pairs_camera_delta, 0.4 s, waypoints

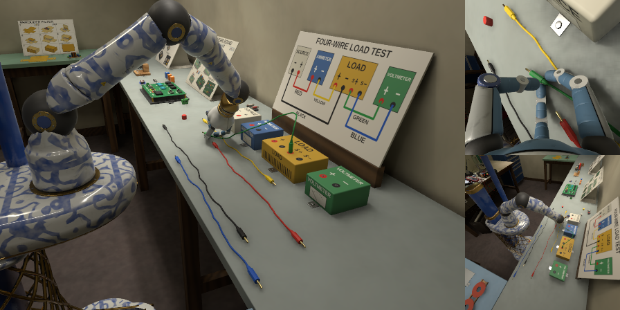R -74 -77 1244, -35 45 82, 40 87 -30, 13, tips 0 -13 128, 15 5 146, -14 5 145. Base. Camera 474, 0 -91 -43

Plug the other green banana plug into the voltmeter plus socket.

position x=+0 y=+6 z=+5 grip=-13 thumb thumb_x=+0 thumb_y=-19 thumb_z=+6 index index_x=-15 index_y=-4 index_z=-13 middle middle_x=+14 middle_y=-5 middle_z=-13 | base forward=+0 left=+0 turn_left=+0.0
